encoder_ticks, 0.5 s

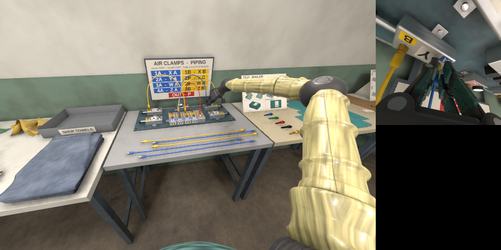R joints 121 50 43 72 -53 -37 -12, 995 -493 80, 61 23 -76, -29 95 6, 13. Torso joints 443. Base. Head -18 34. Camera 133 -28 510, 78 -26 -56, -32 -95 0
3430,2613,2533,2868,1450,1632,1915,13,443,0,0,2048,1839,2440

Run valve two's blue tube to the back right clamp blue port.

3410,2605,2533,2855,1458,1633,1908,0,443,0,0,2048,1840,2440
